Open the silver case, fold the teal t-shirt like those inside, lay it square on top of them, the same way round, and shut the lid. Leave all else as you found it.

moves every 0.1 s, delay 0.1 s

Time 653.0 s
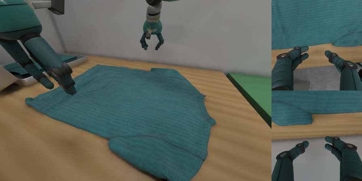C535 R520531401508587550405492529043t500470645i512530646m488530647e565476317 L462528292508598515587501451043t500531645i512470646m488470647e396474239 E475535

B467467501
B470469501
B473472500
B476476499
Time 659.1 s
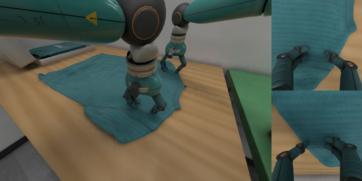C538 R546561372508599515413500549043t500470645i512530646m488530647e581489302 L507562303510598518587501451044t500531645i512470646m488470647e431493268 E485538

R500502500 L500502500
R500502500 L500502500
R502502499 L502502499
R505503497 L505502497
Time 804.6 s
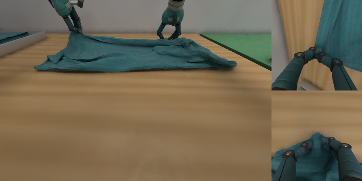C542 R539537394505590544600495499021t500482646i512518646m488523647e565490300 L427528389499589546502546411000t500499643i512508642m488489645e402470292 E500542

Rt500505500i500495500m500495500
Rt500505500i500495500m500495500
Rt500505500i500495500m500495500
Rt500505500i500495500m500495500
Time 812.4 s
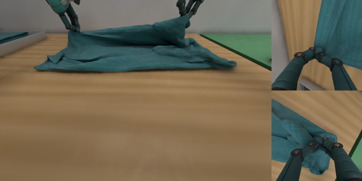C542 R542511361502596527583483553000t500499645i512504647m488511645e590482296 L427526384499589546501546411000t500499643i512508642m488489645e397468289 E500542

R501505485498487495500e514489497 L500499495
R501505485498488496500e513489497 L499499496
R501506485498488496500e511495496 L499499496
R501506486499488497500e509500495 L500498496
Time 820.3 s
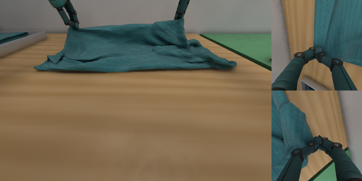C542 R546516390502590543535459584000t500500645i512502646m488511645e580475301 L427524387500589545502545411000t500499643i512508642m488489645e400468291 E500542

R501513509 L500508508
R500511508502500500500 L499507507
R500506505
R500502502
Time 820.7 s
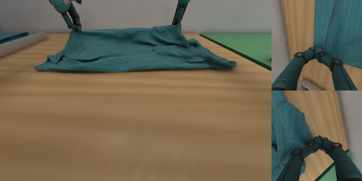C542 R546521393503589545535457583000t500500645i512502646m488511645e578477301 L427527390500589545502545411000t500499643i512508642m488489645e403470292 E500542

L500500500
hold
hold
hold
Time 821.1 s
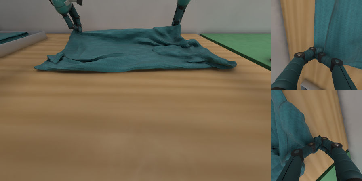C542 R546521394503589545535457583000t500500645i512502646m488511645e578477301 L427527390500589546502546411000t500499643i512508642m488489645e403470292 E500542

hold
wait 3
R499494502502499499500e503495501
R497488505504499499500e502493501 L500499501499500501500
R495484507505499499500
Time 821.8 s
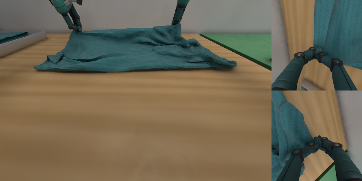C542 R545518395503588548534454582000t500500645i512502646m488511645e578475301 L427526390499589545502545411000t500499643i512508642m488489645e403469293 E500542

R495484507505498499500 L500499500
R495485508506498498500
R495484510507498498500
R495485511507498498500i500477486
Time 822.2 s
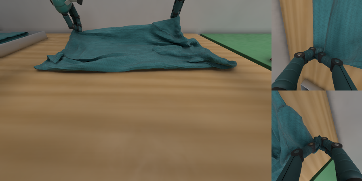C542 R543511398504583555531447579000t500500645i512502646m488511645e577473302 L427526390499589545502545411000t500499643i512508642m488489645e404469293 E500542

R495487511507498498500
R496491512508498497500
R496494513508498497500 L500501500
R497499514508498497500 L500501501
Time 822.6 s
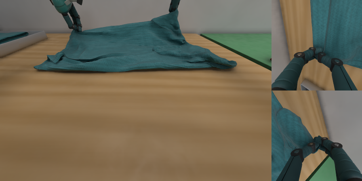C542 R541507404505576565527436572000t500500645i512502646m488511645e575472302 L427527390499589545502545411000t500499643i512508642m488489645e404469293 E500542

R498502516508499497500 L500501501501501500500
R499505517508499497500 L501502502
R498506518509499497500 L500503502
R498508517509499497500 L500503502
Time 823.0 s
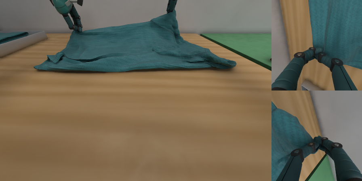C542 R540509412508567574523427564000t500499645i512502646m488511645e571474303 L427527391499589546501546411000t500499643i512508642m488489645e404470293 E500542

R498510515508499497500 L500503502501500501500
R499510511508499497500 L499504503
R499511507507499497500 L499504502501500500500
R500513504505499498500 L499504502
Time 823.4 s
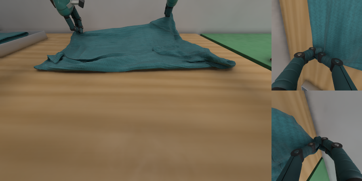C542 R540513416509559580520420557000t500499645i512502646m488511645e567477303 L427529392499589547501547411000t500499643i512508642m488489645e405471293 E500542

R500515502503500499500 L500503502501500500500
R499516501502500500500 L500503502
R499516501502500500500 L500503501
R500515501 L500503501501500500500
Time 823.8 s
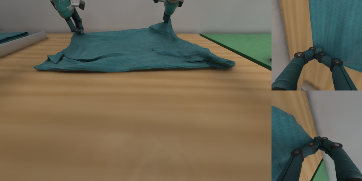C542 R540520417510556582519418554000t500499645i512502646m488511645e566481302 L427530393499588547501547412000t500499643i512508642m488489645e405472294 E500542

R500513500 L500503501
R500507500
R501503500501500499500
R500500500
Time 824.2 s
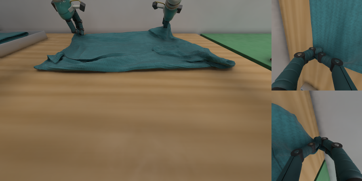C542 R540523417510555583519417553000t500499645i512502646m488511645e565483301 L427531393499588548501548412000t500499643i512508642m488489645e405472293 E500542

hold
hold
hold
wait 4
R501495498
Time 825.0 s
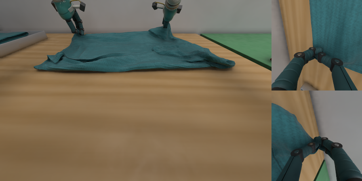C542 R539523417510555583519417553000t500499645i512502646m488511645e565483302 L427531393499588548501548412000t500499643i512508642m488489645e405472293 E500542

R501489495499500501500e512493500 L500499499
R500485492498500501500e515491500 L500497498
R499483491 L500497497
R499483490498499500500 L500498497
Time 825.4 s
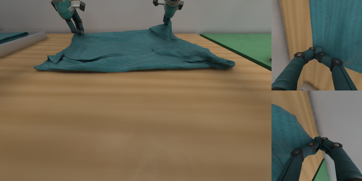C542 R539517414510557582519418555000t500499645i512502646m488511645e570481302 L428530392499588548501548412000t500499643i512508642m488489645e405472293 E500542

R501482489498499501500 L499498497
R501482487498500501500 L500497497
R500484485498500501500 L500497496
R500485484498500500500 L500497496
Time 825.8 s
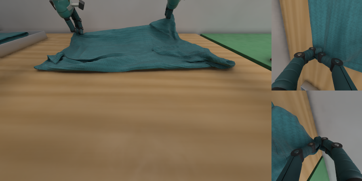C542 R539510408508559580520420557000t500499645i512502646m488511645e577478301 L427529391499588548501548412000t500499643i512508642m488489645e403471292 E500542

R500488482497500500500 L500497495
R500490480496499501500 L499497494
R500491479495499502500 L500497493
R501493477494500502500e515493496 L500498493
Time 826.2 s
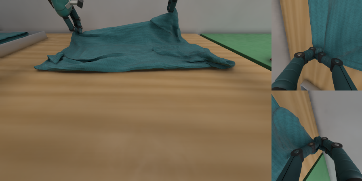C542 R540506401508563577520423561000t500499645i512502646m488511645e584477299 L427528388499588548501548412000t500499643i512508642m488489645e400470291 E500542

R500494475493500501500e515492496 L500498492
R500494474494499501500 L500498491499499500500
R500495473494499501500 L500498491
R501496474493499502500 L500497492499500500500
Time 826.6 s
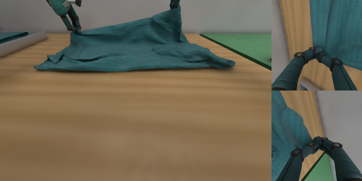C542 R540503390506570571521429567000t500500645i512502646m488511645e591474297 L428527385498588547502547412000t500499643i512508642m488489645e397469289 E500542

R500499475493499502500 L500499492
R500501477493500501500 L500501492499500500500
R500503477493500501500 L499501493498500500500
R500504478494499501500 L500501494
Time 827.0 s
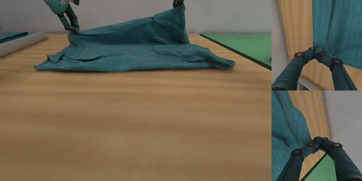C542 R540503379504577564521437574000t500500645i512502646m488511645e595474295 L428526381499589546502546411000t500499643i512508642m488489645e395468288 E500542

R501506479494499501500 L500501494498500500500
R501507481494500501500e508498496 L500502494
R500508482494500502500 L500502494499500500500
R500508483495499501500 L500502495499500500500
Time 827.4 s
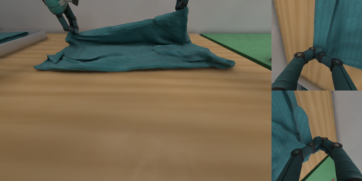C542 R540506370502582557522444580000t500500645i512502646m488511645e599474294 L428527379499590544502544410000t500499643i512508642m488489645e393468287 E500542

R500508484495499501500 L500502496499500500500
R500508486496500501500 L500502496499500500500
R500507489497500501500 L499502496499500500500
R500504494
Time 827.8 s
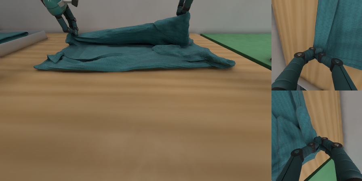C542 R540509363500585552522449583000t500500645i512502646m488511645e601475292 L428528377499590543502543410000t500499643i512508642m488489645e393468286 E500542

R500501498498500500500
hold
hold
hold
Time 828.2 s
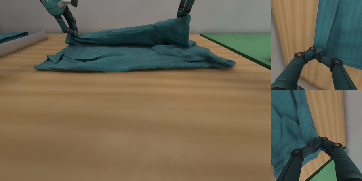C542 R540510362500586550522451584000t500500644i512502646m488511645e601475292 L428528376499590543502543410000t500499643i512508642m488489645e392468286 E500542

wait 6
R500503495 L500501499499500500500
R500506490499499500500
R500508487498499500500 L501501498499500500500
R500509486498499500500 L501502498499500500500
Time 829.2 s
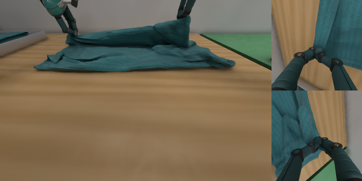C542 R540511359500587550522452585000t500500644i512502646m488511645e602476291 L428528376499591542502542409000t500499643i512508642m488489645e393468286 E500542

R500512484497500500500 L500503497498500500500
R499513483497500500500 L500503497
R499514483497499500500 L500502497499500500500
R499515484497499500500 L500503497499500500500
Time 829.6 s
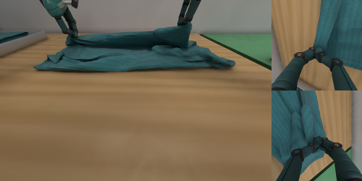C542 R540516352499588547521455587000t500500644i512502646m488511645e605479289 L428529375499592540502540408000t500499643i512508642m488489645e393468286 E500542

R499515485 L500503497498500500500
R499516485498500501500 L500504498
R499516487498500501500 L500504498
R499515489498500500500 L499504498
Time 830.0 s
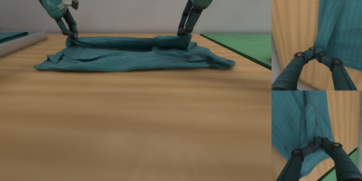C542 R540524345498590543521458588000t500500644i512502646m488511645e606483286 L428531374499593538502538407000t500499643i512508642m488489645e393469286 E500542

R499513490 L499503498499500500500
R499511492499500500500
R500507496 L500501499
hold
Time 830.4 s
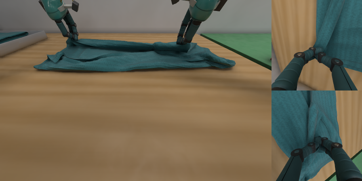C542 R539528342499591542521459589000t500500644i512502646m488511645e607485285 L428532373499593537502537407000t500499643i512508642m488489645e393469286 E500542

hold
hold
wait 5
R500501500499499500500 L500500499499500500500
R499502501e500497501 L500501496497500500500
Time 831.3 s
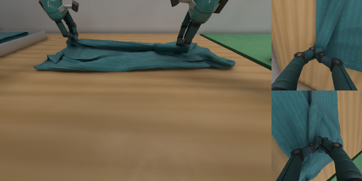C542 R539529342498591542521460589000t500500644i512502646m488511645e607485285 L428532372499593536502536407000t500499643i512508642m488489645e393469286 E500542

R498502501498500500500 L500501494496500500500
R498502501 L499502494496500500500
R498503501498500501500 L499502493495500500500
R498503501 L499502493495500500500
